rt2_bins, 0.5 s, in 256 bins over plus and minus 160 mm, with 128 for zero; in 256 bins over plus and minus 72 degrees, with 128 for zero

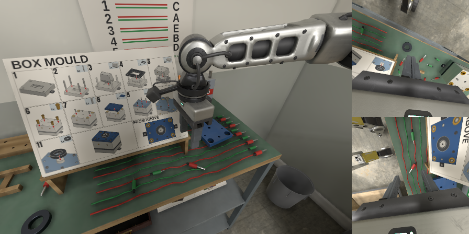R 375 -165 172, 0 0 -100, 100 3 0, 56. L 335 259 223, 0 0 -100, -19 98 0, 0. Base. Head -21 36. Camera 122 -31 444, 75 -28 -59, -35 -94 0

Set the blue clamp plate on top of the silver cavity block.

0 128 129 128 128 128 128 126 128 128 128 128 128 128 243 128 128 113 128 128
